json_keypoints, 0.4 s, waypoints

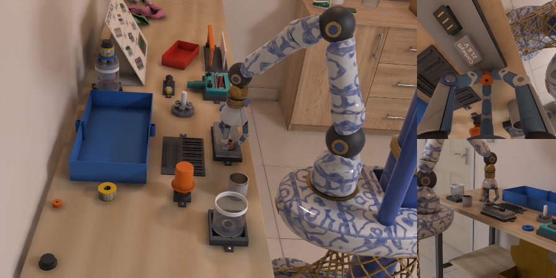R 372 -153 59, 1 0 -100, -51 86 0, 19, tips 0 -17 145, 15 9 146, -15 10 146. Base. Camera 574 1213 994, -8 -83 -56, -100 3 9
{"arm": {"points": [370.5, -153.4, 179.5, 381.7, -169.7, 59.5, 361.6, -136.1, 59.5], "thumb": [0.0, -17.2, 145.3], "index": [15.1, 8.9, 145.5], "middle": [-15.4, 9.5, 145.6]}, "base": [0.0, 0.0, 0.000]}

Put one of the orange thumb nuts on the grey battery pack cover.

{"arm": {"points": [370.6, -154.0, 179.3, 368.4, -165.5, 59.2, 373.9, -141.9, 59.3], "thumb": [0.0, -2.5, 137.9], "index": [-3.8, -1.5, 134.5], "middle": [3.9, -2.3, 134.0]}, "base": [0.0, 0.1, 0.000]}
